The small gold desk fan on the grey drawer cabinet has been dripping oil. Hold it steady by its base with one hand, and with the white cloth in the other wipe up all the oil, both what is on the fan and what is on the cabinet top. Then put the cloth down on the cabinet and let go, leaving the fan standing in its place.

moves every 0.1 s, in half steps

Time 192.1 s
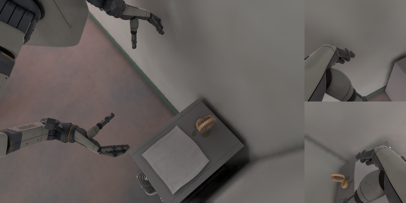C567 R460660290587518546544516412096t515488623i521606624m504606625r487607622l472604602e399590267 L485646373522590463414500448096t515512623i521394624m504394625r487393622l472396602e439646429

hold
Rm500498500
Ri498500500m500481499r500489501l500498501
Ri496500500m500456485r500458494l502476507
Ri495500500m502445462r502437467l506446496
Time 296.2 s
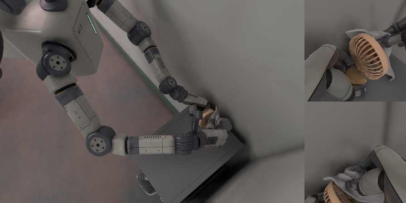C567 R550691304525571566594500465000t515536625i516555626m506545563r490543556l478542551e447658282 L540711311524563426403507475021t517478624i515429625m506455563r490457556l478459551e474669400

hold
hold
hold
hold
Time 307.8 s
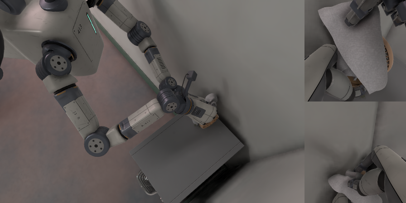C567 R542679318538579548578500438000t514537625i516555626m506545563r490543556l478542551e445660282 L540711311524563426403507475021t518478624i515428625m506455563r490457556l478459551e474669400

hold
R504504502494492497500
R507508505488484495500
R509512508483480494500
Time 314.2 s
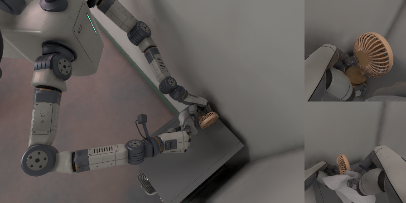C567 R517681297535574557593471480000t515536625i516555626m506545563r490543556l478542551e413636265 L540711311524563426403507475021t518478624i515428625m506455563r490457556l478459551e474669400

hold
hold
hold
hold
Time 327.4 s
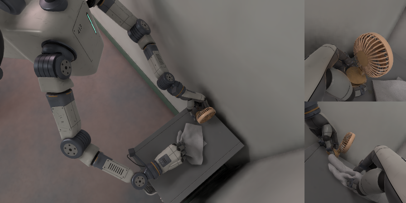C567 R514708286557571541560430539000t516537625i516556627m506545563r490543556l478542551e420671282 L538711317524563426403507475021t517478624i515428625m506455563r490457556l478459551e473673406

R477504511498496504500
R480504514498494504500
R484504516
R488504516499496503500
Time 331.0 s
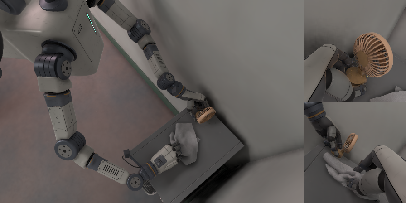C567 R510708285554573541561432541000t517537625i516556627m506545563r490543556l478542551e416670281 L538711317524563426403507475021t517478624i515428625m506455563r490457556l478459551e473673406

hold
R502504499
hold
hold
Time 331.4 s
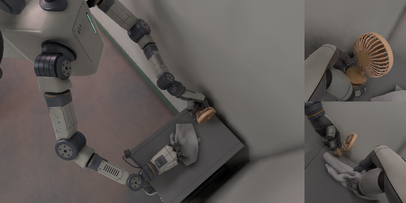C567 R510708285554573541561432541000t517537625i516556627m506545563r489543556l478542551e416670281 L538711317524563426403507475021t517478624i515428625m506455563r490457556l478459551e473673406

R507504500
R514504501
R518504503
R521504504498502501500
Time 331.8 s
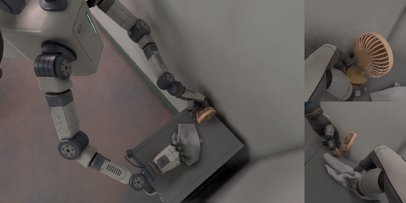C567 R513708285554573541561432541000t517537625i516556627m506545563r490543556l478542551e418670281 L538711317524563426403507475021t517478624i515428625m506455563r490457556l478459551e473673406

R521504504
R517504506
R513504506
R510506506
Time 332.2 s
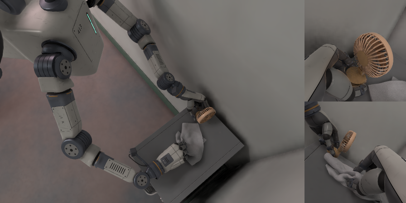C567 R516708286554574540561432541000t517537625i516556627m506545563r490543556l478542551e421671282 L538711317524563426403507475021t517478624i515428625m506455563r490457556l478459551e473673406

hold
hold
R501504502
hold
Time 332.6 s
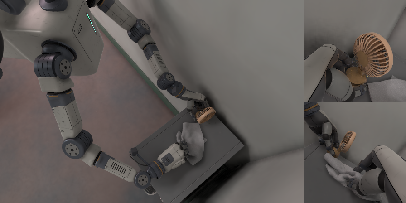C567 R517708286555573540561432541000t517537625i516556627m506545563r490543556l478542551e422671282 L538711317524563426403507475021t517478624i515428625m506455563r490457556l478459551e473673406

hold
hold
hold
hold
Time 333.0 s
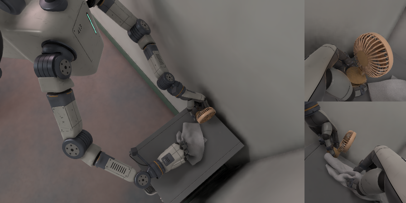C567 R517708286555574540561432541000t517537625i516556627m506545563r490543556l478542551e422671282 L538711317524563426403507475021t517478624i515428625m506455563r490457556l478459551e473673406

hold
R492504507500498500500
R484504512
R477504516498496501500e470494492
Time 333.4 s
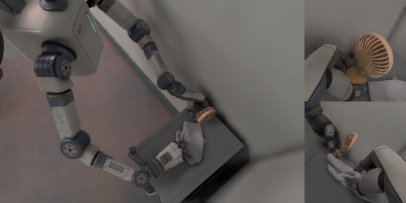C567 R515708287554573541561432541000t517537625i516556627m506545563r490543556l478542551e420671282 L538711317524563426403507475021t517478624i515428625m506455563r490457556l478459551e473673406

R472504519
R474504520498496504500
R479504519
R485504518
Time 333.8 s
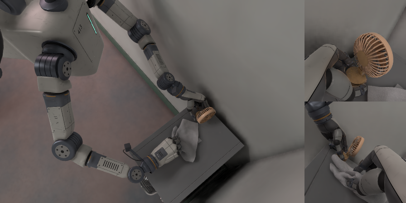C567 R510708291553575541561434543000t517537625i516556627m506545563r490543556l478542551e413670280 L538711317524563426403507475021t518478624i515428625m506455563r490457556l478459551e473673406

R487504514499498503500
R493504508
R498504504
R499504503500498500500
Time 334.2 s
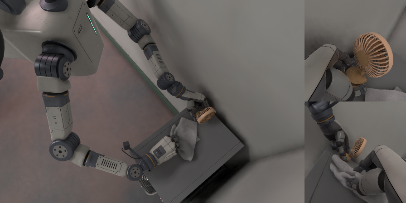C567 R509708293552575541561434544000t517537625i516555627m506545563r490543556l478542551e411669280 L538711317524563426403507475021t517478624i515428625m506455563r490457556l478459551e473673406

hold
hold
hold
L498504504
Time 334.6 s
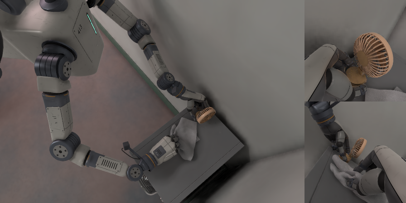C567 R508708293552575541561434544000t517537625i516556627m506545563r490543556l478542551e411669280 L538711317524563426403507475021t517478624i515428625m506455563r490457556l478459551e473673406

L497502506
L495502507
L493502508
R498504508 L494504506
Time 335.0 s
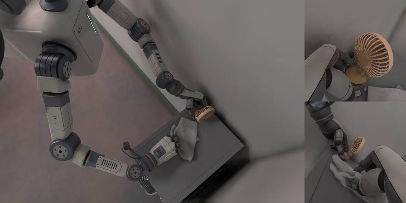C567 R508708293552575541561434544000t517537625i516556627m506545563r490543556l478542551e411669280 L536711318524563426403507475021t517478624i515428625m506455563r490457556l478459551e473674409

R496504514 L496504505
R497504518 L498504504
R498504520
R494504510
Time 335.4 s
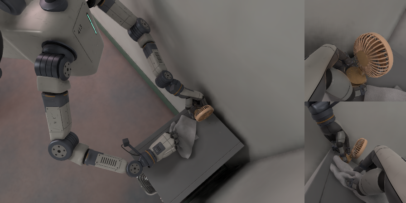C567 R508708296552575541561434544000t517537625i516556627m506545563r490543556l478542551e410670281 L536711319524563426403507475021t517478624i515428625m506455563r490457556l478459551e472674410

R495504499
R503504489
R512504481
R517504481
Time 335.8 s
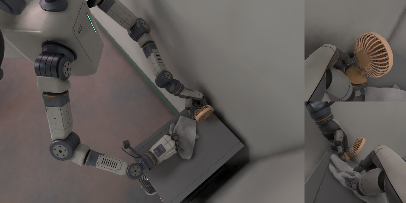C567 R509708294552575541561434544000t517537625i516555627m506545563r490543556l478542551e411670281 L536711319524563426403507475021t517478624i515428625m506455563r490457556l478459551e472674410

R519504482500502500500
R522504482
R522504482500502500500
R520504483500502500500
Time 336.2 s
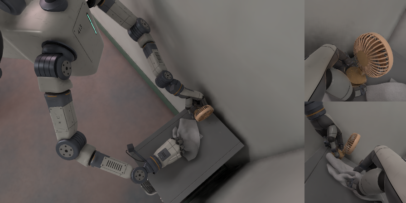C567 R513708290552575541561434543000t517537625i516555627m506545563r490543556l478542551e416670281 L536711319524563426403507475021t517478624i515428625m506455563r490457556l478459551e472674410

R520504483499502498500
R519504484499502498500
R515504486500502500500
R513504490
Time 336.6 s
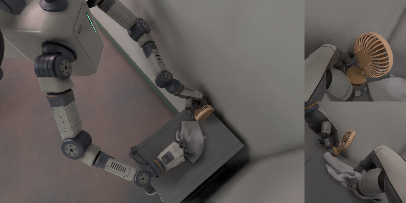C567 R516708287553574541561433542000t517537625i516556627m506545563r489543556l478542551e421671282 L536711319524563426403507475021t517478624i515428625m506455563r490457556l478459551e472674410

R511504491498502501500
hold
hold
hold
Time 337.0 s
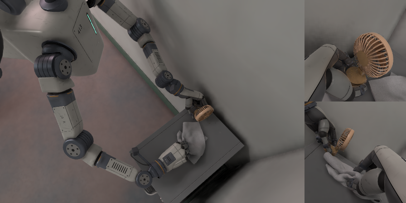C567 R518708286554574540562433542000t517537625i516555627m506545563r490543556l478542551e422671282 L536711319524563426403507475021t517478624i515428625m506455563r490457556l478459551e472674410

R507504500
R515504503500500500500
R522504506
R526504508500498500500
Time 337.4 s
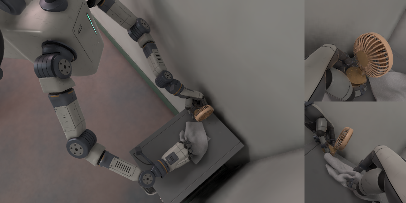C567 R520708287554574540562433542000t517537625i516555627m506545563r490543556l478542551e425671282 L536711319524563426403507475021t517478624i515428625m506455563r490457556l478459551e472674410

R526504513
R524504514500498500500
R521504516498498501500
R516504516498498501500e516494500
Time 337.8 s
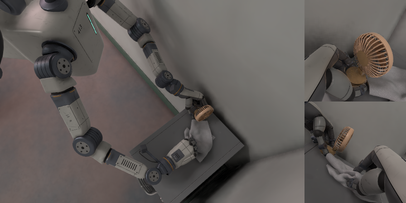C567 R525708289553574541561433543000t517537625i516555627m506545563r490543556l478542551e430671284 L536711319524563426403507475021t517478624i515428625m506455563r490457556l478459551e472674410

R513504514500498500500e514494501
R509504508500498500500e512500505
R506504506
hold
